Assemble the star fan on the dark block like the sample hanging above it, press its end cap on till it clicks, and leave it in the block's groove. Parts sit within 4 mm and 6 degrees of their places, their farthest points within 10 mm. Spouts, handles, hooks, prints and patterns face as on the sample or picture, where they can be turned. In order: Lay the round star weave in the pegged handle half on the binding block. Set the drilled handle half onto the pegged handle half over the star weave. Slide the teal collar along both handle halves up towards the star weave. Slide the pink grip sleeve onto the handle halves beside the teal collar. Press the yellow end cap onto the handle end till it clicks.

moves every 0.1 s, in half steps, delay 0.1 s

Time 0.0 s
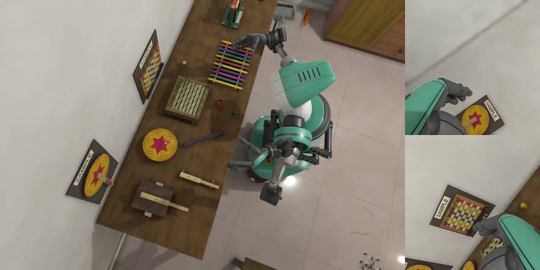C570 R567773466438492422424530558096t515488623i521606624m504606625r487607622l472604602e632839535 L547751324407486535534508594096t515512623i521394624m504394625r487393622l472396602e606836294

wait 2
Li501500500r500511501l500502501
Li502500500m501500500r500542494l502524507
Lm502500500r502564467l506554496
Lr503552448l507562468
Li501500500r502524454l504539454
Lr501504475l502512462
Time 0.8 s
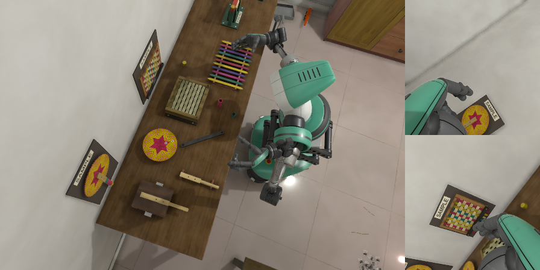C570 R567773466438492422424530558096t515488623i521606624m504606625r487607622l472604602e632839535 L547751324407486535534508594096t515512623i523394624m506394625r489456592l477449599e606836294

hold
Lr500500498
R502496500 L502496500r500500498l500500498
R504486499e512484502 L506486499e497492505
R506474499500500502500e523470505 L508474499500500502500e493484507
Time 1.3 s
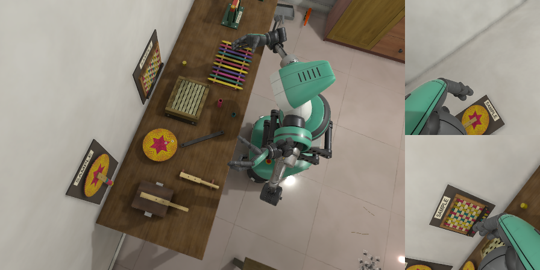C570 R567773466438492422424530558096t515488623i521606624m504606625r487607622l472604602e632839535 L547750324407486535534508594096t515512623i524395624m506394625r490460567l479461561e606836294

R508462499e533458503 L510462498e492476511
R506460499e533452501 L506460499e494470513
R504448499e534442499 L506448497e496458513
R502446500500500500500e528440498 L502446500500500500500e496454513
R502446500e524442496 L500446500e496452513
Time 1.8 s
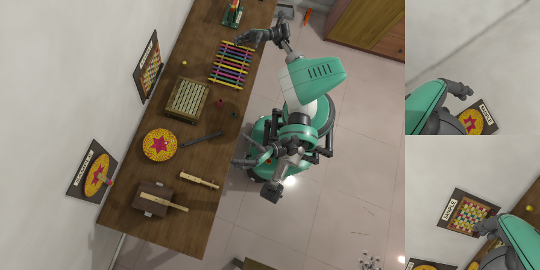C570 R569763466438491422424529558096t515488623i521606624m504606625r487607622l472604602e639827535 L549740323407485535534508594096t515512623i524395624m506394625r490460566l478461560e605828296

R500452500e522446497 L500450500e496456513
R500458500e522452497 L500458500e498464514
R500458500e524452496 L500460500e500466514
R500458500e524450496 L500458500e500464514
R500456500e520450497 L500454500e500462514
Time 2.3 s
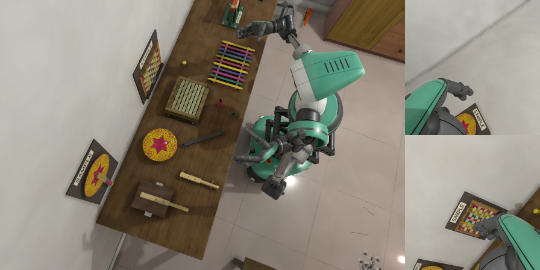C570 R569750466438491422424529558096t515488623i521606624m504606625r487607622l472604602e645813534 L549727323407485535534508594096t515512623i524395624m506394625r490460566l478461560e604816300

R500460500e520454497 L500458500e500464514
R500460500e520456497 L498462500e502468514
R500460502e517454495 L498460500e502466514
R500460500e516454496 L500458498e502464514
R500462500e516456496 L500460500e502466514
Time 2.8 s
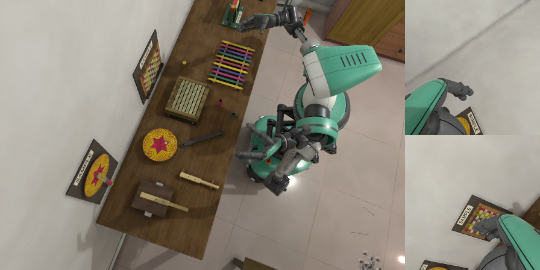C570 R569738466438491422424529558096t515488623i521606624m504606625r487607622l472604602e650800533 L549716323407485535534509594096t515512623i524395624m506394625r490460566l478461560e605807303

R500460500e514456496 L500460500e502466516
R498458500e514454496 L498458500e500464516
R498460500e514454496 L498460500e502464516
R498462500e514456496 L498462500e502466516
R500460500e514456496 L498462500e503466518
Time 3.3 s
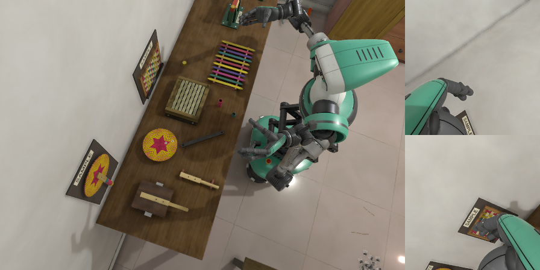C570 R569728466438491422424529558096t515488623i521606624m504606625r487607622l472604602e654788532 L549705323407485535534509594096t515512623i524395624m506394625r490460566l478461560e605797307

R500460500e512454496 L498460500e501464518
R498460500e509456495 L498460500e499464520
R498460502e507456495 L498460500e497464523
R498462502500500498500e509456495 L498462500e497464523
R498464500e508458497 L498462500502500498500e496466525
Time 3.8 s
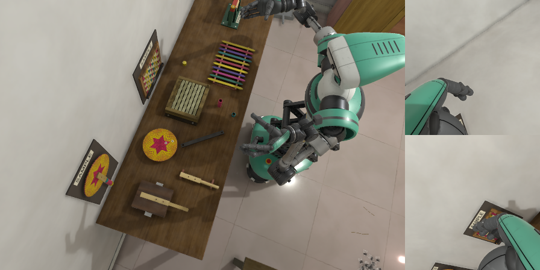C570 R568717466438491422424529558096t515488623i521606624m504606625r487607622l472604602e657777531 L548695323407485535534509594096t515512623i524395624m506394625r490460566l478461560e605788312

R498466500e510460496 L498466498e496468527
R498474500e514462498 L498472498e500478528
R498484500e512474498 L496484501e496488529
R498492500 Le492496528
hold
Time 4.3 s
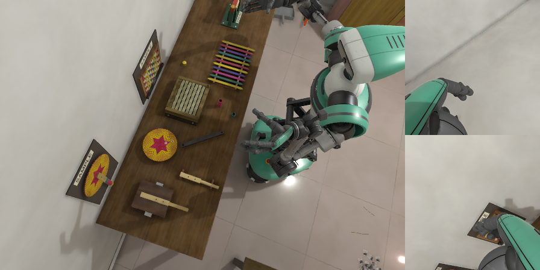C570 R568710466438492422424530558096t515488623i521606624m504606625r487607622l472604602e660767530 L547687323407486535534508594096t515512623i524395624m506394625r490460566l478461560e604781319

L498498500
R500498500
R502496500500500500500
hold
B500503498
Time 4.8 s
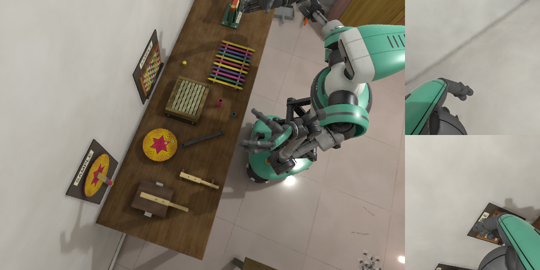C570 R567710466438492422424530558096t515488623i521606624m504606625r487607622l472604602e660767530 L547687324407486535534508594096t515512623i524395624m506394625r490460566l478461560e604782321

B500508493
B501515487
B502522482
B502528477
B503534471
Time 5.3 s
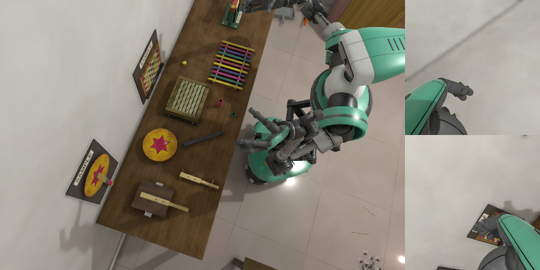C570 R568710465435492424426530560096t515488623i521606624m504606625r487607622l472604602e662767526 L543687324409486538537508592096t515512623i524395624m506394625r490460566l478461560e599781319

B504540466
B504546462
B504550458
B505554454
B506557451
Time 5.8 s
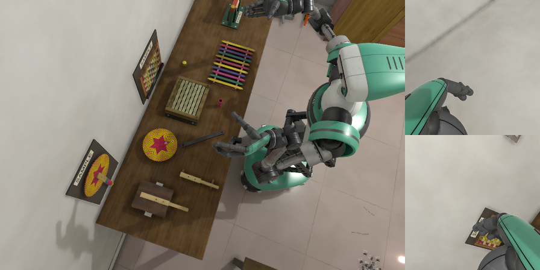C570 R570710458426492433434530569096t515488623i521606624m504606625r487607622l472604602e671767506 L527687321414486549549508587096t515512623i524395624m506394625r490460566l478461560e582781309

R498500498 B507560449
B507562448
B507564446
B507564446
B507564446
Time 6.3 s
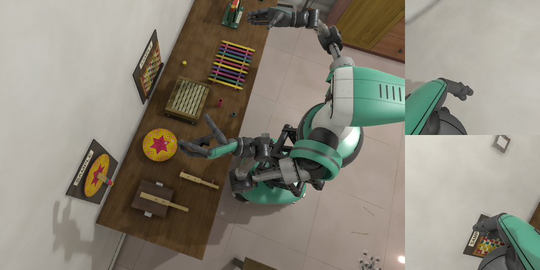C570 R570710448415492448448530580096t515488623i521606624m504606625r487607622l472604602e679767477 L502687321425486565564508576096t515512623i524395624m506394625r490460566l478461560e554781300

B506562447
B506561448
B506558451
B506555453
B505551456
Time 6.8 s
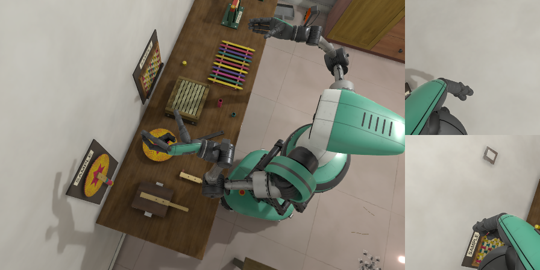C570 R569710438406492466465530589096t515488623i521606624m504606625r487607622l472604602e681767445 L478687326439486578578508563096t515512623i524395624m506394625r490460566l478461560e525781295

B504548460
B504542465
B503536469
B502530474
B502525480
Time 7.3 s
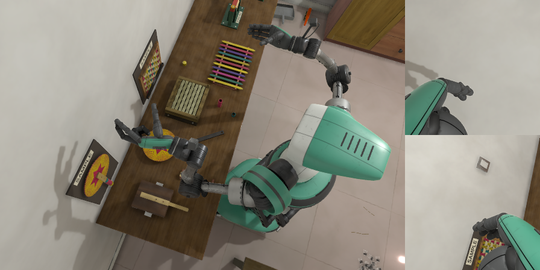C570 R566710431403492479478530593096t515488623i521606624m504606625r487607622l472604602e679767423 L460687333450486586586507551096t515512623i524395624m506394625r490460566l478461560e503781296

B502518485
B501511491
hold
hold
L507500503i500502501
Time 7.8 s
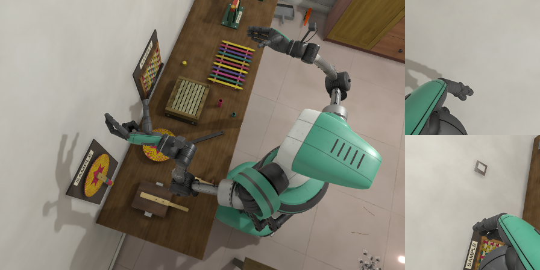C570 R565710428402492484482530594096t515488623i521606624m504606625r487607622l472604602e677767415 L454687336454486588588508547096t515512623i524395624m506394625r490460566l478461560e496781297

L504514499508502501500t500494501i500509501m500506500
L501536494520506499500t500489501i500514501m500512500
L497564492532510497500t500488501i500512500m500512500
L495588493540512496500t500487500i500510499m500512500
L493608495543516493500t500487500i500511500m500512500e604624506
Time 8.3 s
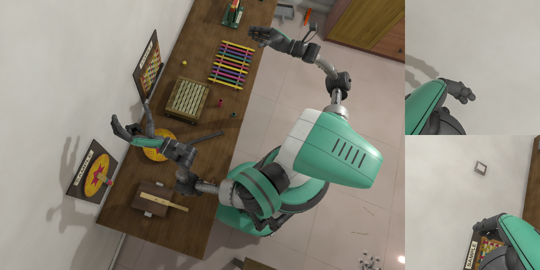C570 R565710429402492484482530594096t515488623i521606624m504606625r487607622l472604602e677767415 L456694335458475587590501544081t515502624i524408626m506404625r490460566l478461560e502792298

L493620493545520489500t500487500i500512500m500512500e623618499
L495624491543522487500t500487500i500513500m500512500e622602465
L495624491540524484500t500489500i500512500m500512500e608582414
L496624490535526480500t500490500i500512500m500512500e593560382
L498622490529530477500t500491500i500505500m500511500e584536374
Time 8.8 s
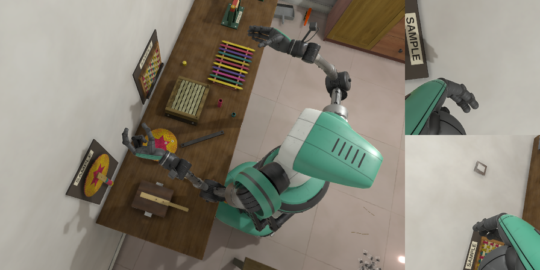C570 R566710429402492484482530594096t515488623i521606624m504606625r487607622l472604602e677767415 L454724333468446578595478523045t515484624i524426625m506422625r490460566l478461560e531820291

L503622491520530475500t500492500i500504500m500505500e575518383
L505620493514530472500t500497500i500502500m500504500e567504395
L509620493505528467500i500501500m500501500
L511618490496526462500t500496499i500503499m500504499l501500499e550488419
L512616488488522459500t500498500i500501500m501501500l501500500e542482431
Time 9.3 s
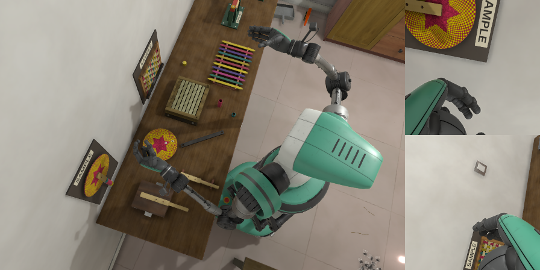C570 R566710429402492484482530594096t515488623i521606624m504606625r487607622l472604602e677767415 L455756330473440575588453494027t515475624i524433625m506433625r490460566l478461560e550825262

L513616490483518456500t500496499i500502499m500502499l500500499e533480438
L515612492477514453500t501493499i500503500m500503499r500499498l500500498
L517610491472512452500t500501500i500499500m500499500r500499500l500501500
L519606491470508452500l500500501
L519604491468504452500r500500501e496484472
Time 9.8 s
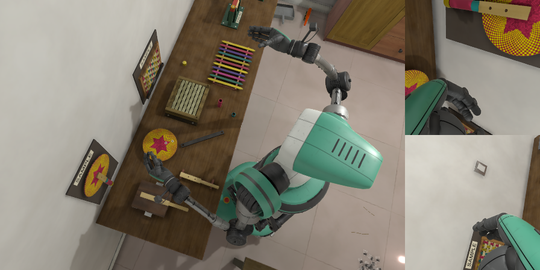C570 R566710429402492484482530594096t515488623i521606624m504606625r487607622l472604602e677767415 L459788328465466587560421493017t516469623i524436625m506436624r490460565l479461558e559821248

L519602493469500454500e486486478
L517596495469498456500e481490485
L516582496474496464500e481494493
L512564498479496471500e481496497
L510558498482496474500e482498499
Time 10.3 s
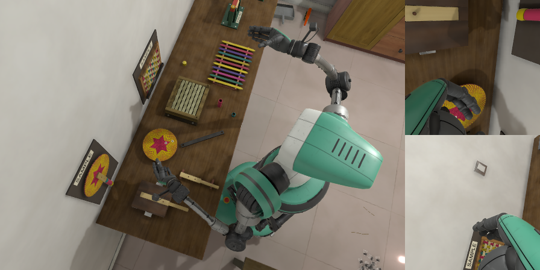C570 R565710429402492484482530594096t515488623i521606624m504606625r487607622l472604602e677767415 L464815326459504591525404516024t515473624i524434625m506433625r490459566l478461560e557818243

L510548500482496478500
L506530499
L502510500
L500500500500500498500
hold
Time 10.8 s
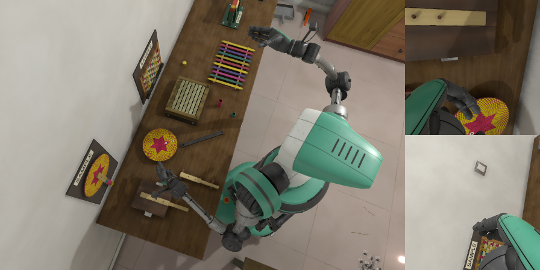C570 R565710429402492484482530594096t515488623i521606624m504606625r487607622l472604602e677767415 L466826326459520589510404527024t515473624i524434625m506433625r490459566l478461560e554817243

hold
L500500502
hold
L505504503499498504500
L512514510496496513500
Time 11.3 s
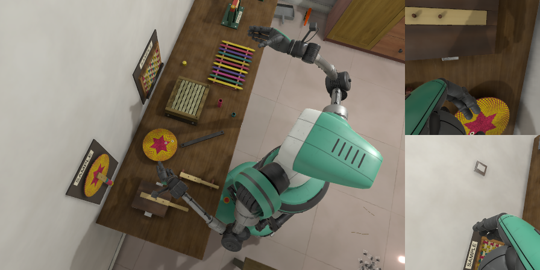C570 R565710429402492484482530594096t515488623i521606624m504606625r487607622l472604602e677767415 L466826326459521589509404527024t515473624i524434625m506433625r490459566l478461560e553817243

L519524515493492523500
L521532515491486532500
L523538515487480532500
L524548514481474523500
L521548515482478501500
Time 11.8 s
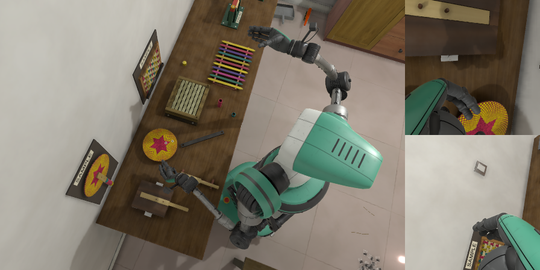C570 R565710429402492484482530594096t515488623i521606624m504606625r487607622l472604602e677767415 L470832329446518583526410536024t515473624i524434625m506433625r490459566l478461560e566820247

L512538512486488472500
L503530508491496453500e444516531
L498526502494502446500
L496524503496506448500
L493522505497508454500
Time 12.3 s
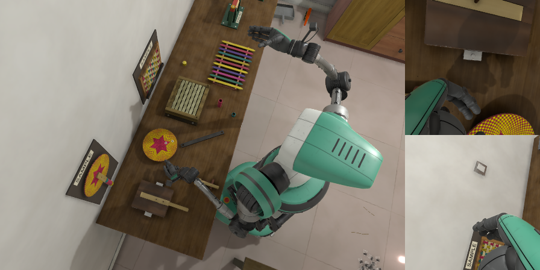C570 R565710429402492484482530594096t515488623i521606624m504606625r487607622l472604602e677767415 L473843332446540574501412548024t515473624i524433625m506433625r490459566l478461560e562825258

L491520507496506462500
L491518509498504474500
L491512507498502484500
L496506503
hold
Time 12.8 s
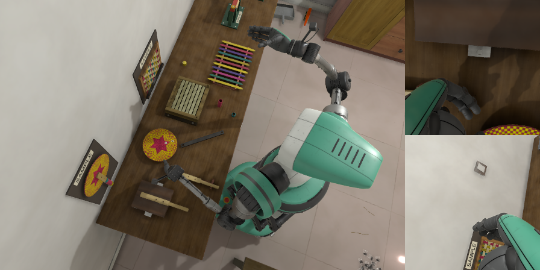C570 R565710429402492484482530594096t515488623i521606624m504606625r487607622l472604602e677767415 L472849334463555575478416550024t515473624i524433625m506433625r490459566l478461560e550826265

hold
hold
L498500512502500500500
L495500523502498500500
L494500527502498500500
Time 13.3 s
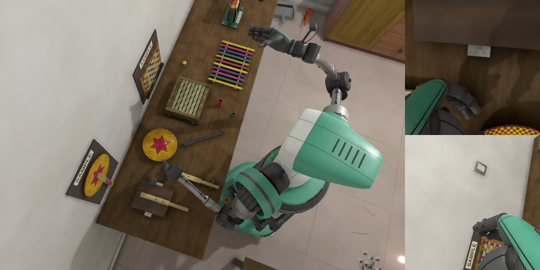C570 R566710429402492484482530594096t515488623i521606624m504606625r487607622l472604602e677767415 L472849335465555575477417550024t515473624i524434625m506433625r490459566l478461560e549826266

L492502524
L491502520
L492502515
L495500509
Le493498497
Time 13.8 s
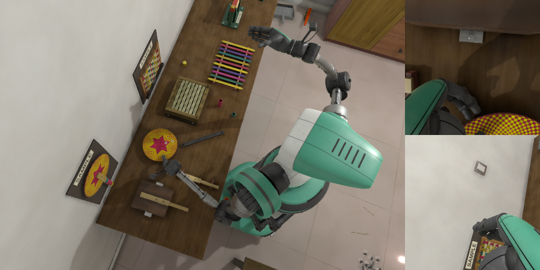C570 R565710429402492484482530594096t515488623i521606624m504606625r487607622l472604602e677767415 L470850341464555575476416549024t515473624i524434625m506433625r490459566l478461560e547826270

hold
hold
L500500500t500498500i500502500m500502500
Lt500496500i500504500m500504500
Lm500504500
Lt500496500i500504500m500504500
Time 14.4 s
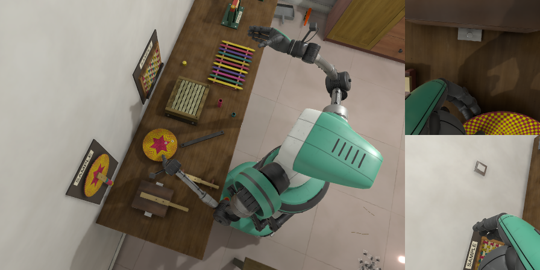C570 R565710429402492484482530594096t515488623i521606624m504606625r487607622l472604602e677767415 L469850341464555576476416549021t515471624i524435625m506435625r490459566l478461560e546826270

Lt500497500i500504500m500504500
Lt500497500i500504500m500504500
Lt500497500i500504500m500505500
Lt500501500i500504500m500505500
Li500504500m500505500
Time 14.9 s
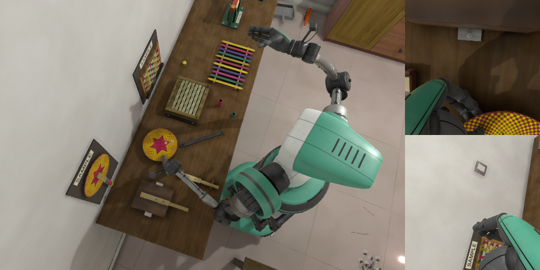C570 R565710429402492484482530594096t515488623i521606624m504606625r487607622l472604602e677767415 L469850341464555576476416549011t515467624i524441625m506441625r490459566l478461560e546826270

Li500504500m500505500
Li500505500m500505500
Li500505500
Lt500496499i500501499m500501499
Lt501490498i499503499m500503498r500500498l501500498
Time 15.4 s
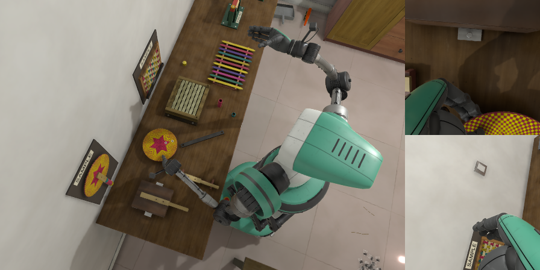C570 R565710429402492484482530594096t515488623i521606624m504606625r487607622l472604602e677767415 L469850341464555576476416549006t515469624i524448625m506449625r490459566l478461560e546826270

Lt501485496i498504498m499505497r500500497
Lt501486496i498506498m499506497l501500497
Li498507497m499507497r500500497l501500497
Lr500500497
Ll501500498
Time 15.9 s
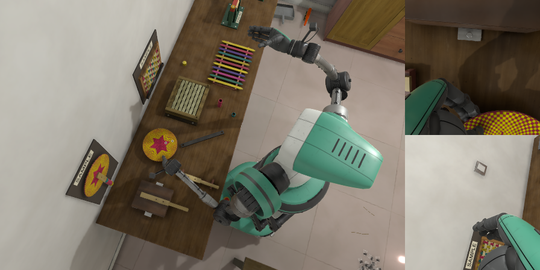C570 R565710429402492484482530594096t515488623i521606624m504606625r487607622l472604602e677767415 L469849341464555576476416549001t515465624i523448625m506449625r490460563l479461557e546826270

Lr500500497l500500498
Li499505498l500500498
hold
Ri499500500m500493500r500499500 Lr500499497l500499498
Ri497500500m500467494r500480501l501492504
Ri495500500m501444473r501448487l503463506
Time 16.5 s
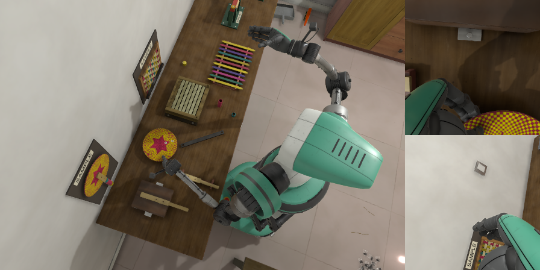C570 R565710429402492484482530594096t515488623i521606624m504605625r487607622l472604602e677767415 L469850341464555576476416549001t515465624i523449625m506450625r490460559l479460553e546826270

Ri495500500m502448456r502437457l507439486
Rm501471460r502457447l506445457 Lt501487496r499499499l500499499
Rr502484459l505472452
Rm501498492r501498486l501496471
Rm501499494r500500498l500501491
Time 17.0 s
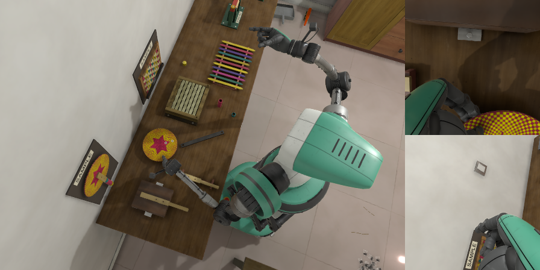C570 R566710429402492484482530594072t515488623i515605624m506544580r490540572l479538570e677767415 L469850341464555576476416549001t515465624i523449625m506450625r490458556l478459551e546826270

Rr500500498l500501497
Rm500500497r500501497
Rr500500498l500500499
Rr500500498
Rr500500499
hold
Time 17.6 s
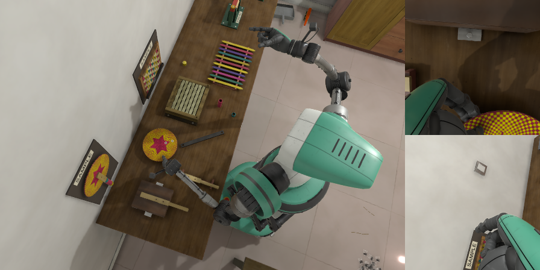C570 R566710429402492484482530594072t515488623i515605624m506543574r490540566l479539560e677767415 L469850341464555576476416549001t515465624i523449625m506450625r490458556l478459551e546826270

hold
hold
Lt500487496r500499499
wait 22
Lt499487496i500504498
hold
hold
hold
hold
hold
hold
R493504491494494501500t500504501i500491502 L500490500511498504500
R483510480486486504500t500509502i500485502 L502478500524498510500
R473524468477478508500t500511501i500484501 L502470500533500515500
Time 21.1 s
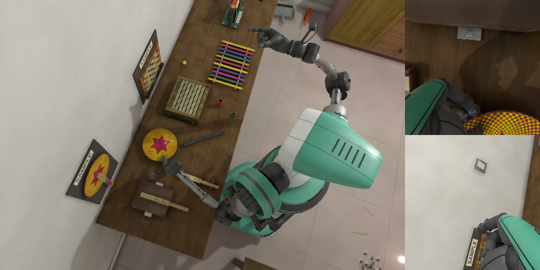C570 R564710427402491481479533592067t515490624i515601625m506543574r490540566l479539560e677767415 L469848341462550578478413544000t514465624i524449624m506450625r490457556l478459551e547826270

R463540459471472507500t500513500i500488500 L500466498535500517500
R456554450465468507500t500511500i500489500 L500466498535500517500e544500473
R451562447458466506500t500511500i500489500 L500466500535500519500e531492455
R453566445456466505500t500512500i500495500 L500466498535502517500e520488444
R455564444456466503500t500511500i500495500 L498466490530506514500e510484446
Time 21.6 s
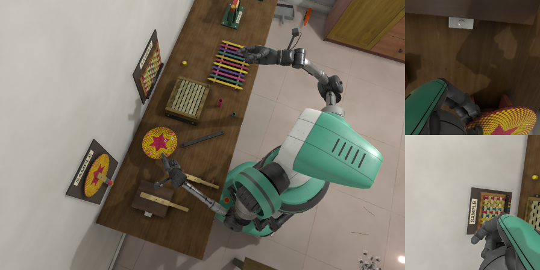C570 R554722415411475461454556569039t515508625i515580626m506543574r490540566l479539560e672776414 L469838342457517589492401515000t514465624i524450624m506451624r490457556l478459551e558826263

R457560446454468501500t500505500i500492499r500500499 L495468466519512505500e494482450
R460556450452470501500t500499500i500498500r500501500 L489472443508518499500e482478450
R462554451451472497500t500502500r500501500 L484476424503524495500
R464550451453472495500t500502500r500500501 L480480412501524496500
R468546452452474493500r500499500 L479482406502524498500
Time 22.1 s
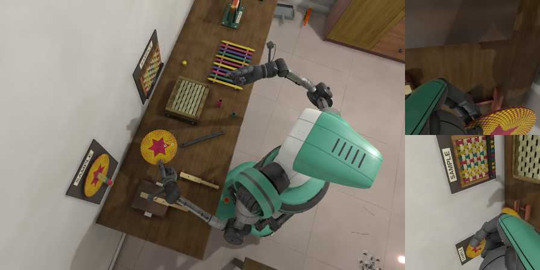C570 R544737401424456453441577525030t515515625i515576625m506543574r490541566l479539560e664789411 L467830329470505595495400504000t514465624i524450624m506451624r490457556l478459551e556821250

R470546452450476494500 L479484404504524497500
R471542454450476492500 L479486404504524497500
R471542456452478489500 L477490404504522497500
R473538458451480487500 L473494405502522500500
R475538457449480486500 L471498405502520500500
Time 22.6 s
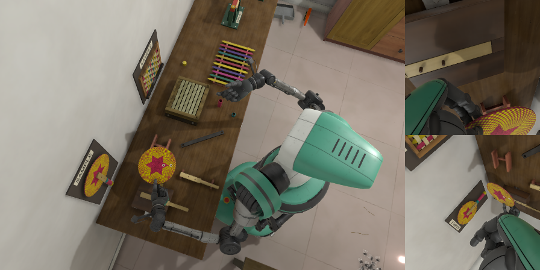C570 R536748389429441461446581476029t515517625i515577626m506543574r490540566l479539560e656799406 L462827303490503599493400502000t514465624i524450624m506451624r490457556l478459551e549814240

R477534457449482484500 L469504408502520500500
R479534457451482481500 L468510410502518502500t500487496
R479532459451484481500 L464516414503518504500
R477532459451486481500 L462526423503516504500
R479530459450486479500 L463534441501512504500
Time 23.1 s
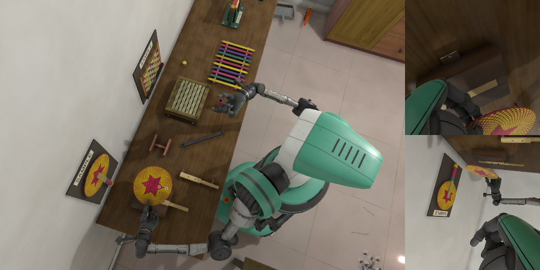C570 R530757379424438478466566434029t515517625i515577626m506543574r490540566l479539560e650807400 L454829279508500600495400500000t514464624i524449624m506451624r490457556l478459551e536806236

R480528461452486477500 L468540462499510504500
R482528460452488475500 L477538479499508506500
R482528460452490475500 L484528488
R482526460452490475500 L491516495500502502500
R482526460451490473500
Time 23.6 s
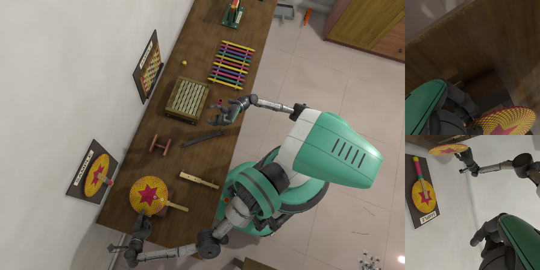C570 R524765369414450494486535407029t515517625i515577626m506543574r490540566l479539560e647811395 L448838271515499599498400500000t514464624i524449624m506451624r490457556l478459551e524800238

R481524458453492473500 L500500500
R480524461453494473500
R480524461453494471500
R479526459453494469500e486498502
R479526459455496469500e485490510
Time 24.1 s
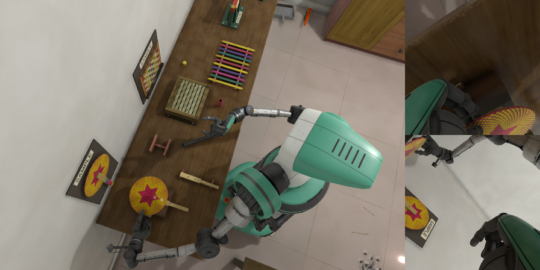C570 R518773359404474505496494400029t515517625i515577626m506543574r490540566l479539560e644812392 L448838271516500599499400500000t514464624i524449624m506451624r490457556l478459551e523800238

R479524459455498469500
R477524457454498467500
R477524453454498467500
R477526453454500467500 Lt501486495i499503499m500505498
R475530457456502464500
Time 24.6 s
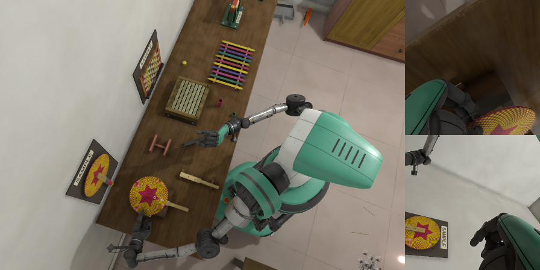C570 R512780347400505508491456411029t515517625i515577626m506543574r490540566l479539560e637802402 L448838271516500599499400500000t514464624i524449624m506451624r490457556l478459551e523800238

R471534456456504464500
R470534450458504464500
R469534444458506462500
R467536442460506462500
R464538439460508464500e434488466
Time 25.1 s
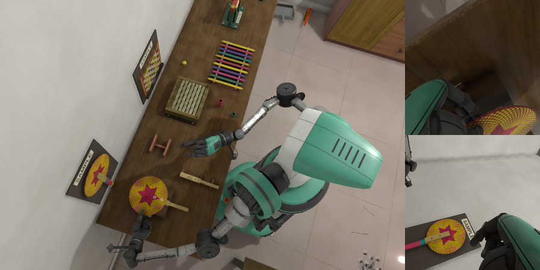C570 R504791333408540502468431435029t515517625i515577626m506543574r490540566l479539560e620785407 L448838271516500599499400500000t515464624i523449624m506450625r490457556l478459551e523800238

R464538439462508465500
R469534444467508467500
R475530453471508470500
R481520469479508479500
R489514479486506486500
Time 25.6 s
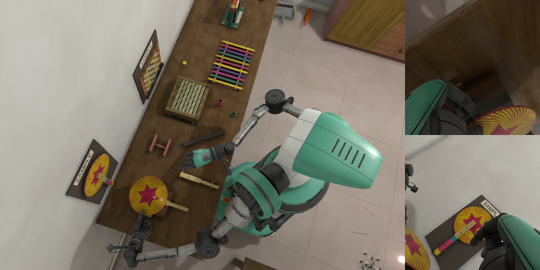C570 R496801319424564492443428460029t515517625i515577626m506543574r490540566l479539560e605784397 L448838271516500599499400500000t515464624i523449624m506450625r490457556l478459551e523800238

R495506491493502493500
hold
hold
R500500500500500500500
R500500500 L500500500498500502500
L502510498497500505500
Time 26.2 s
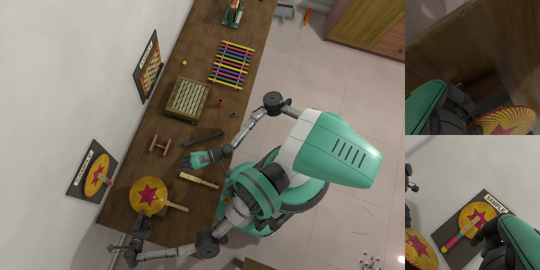C570 R495803317427567490439429465029t515517625i515577626m506543574r490540566l479539560e602784394 L448838271516500599499400500000t515464624i523449624m506450625r490457556l478459551e523800238

L503522495495500509500
L503526495496500511500
L503522495495500509500
L503512495497500505500
L502504498
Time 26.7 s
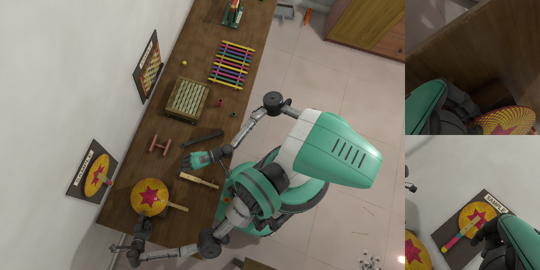C570 R495803317427567490439429465029t515517625i515577626m506543574r490540566l479539560e602784394 L448844270516505599506400504000t515464624i523449624m506450625r490457556l478459551e525801238

L500500500
hold
hold
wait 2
L498498500
hold
